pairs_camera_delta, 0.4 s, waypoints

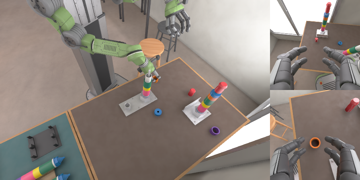R 122 -98 885, 50 32 81, 33 79 -52, 54, tips 18 -35 146, 18 35 147, -18 35 147, -18 -35 147. L 233 -298 728, 39 86 33, -80 49 -34, 44, tips 18 30 147, 18 -30 146, -18 -30 146, -18 30 147. Camera 747, 1 -55 -83

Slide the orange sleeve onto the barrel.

R: position x=+22 y=+16 z=+37 grip=+1 thumb thumb_x=+0 thumb_y=+0 thumb_z=+0 index index_x=+0 index_y=+0 index_z=+0 middle middle_x=+0 middle_y=+0 middle_z=+0 ring ring_x=+0 ring_y=+0 ring_z=+0 | L: position x=+0 y=+1 z=+1 rotation rx=+0.0 ry=+0.0 rz=+0.0 grip=+1 thumb thumb_x=+0 thumb_y=+0 thumb_z=+0 index index_x=+0 index_y=+0 index_z=+0 middle middle_x=+0 middle_y=+0 middle_z=+0 ring ring_x=+0 ring_y=+0 ring_z=+0
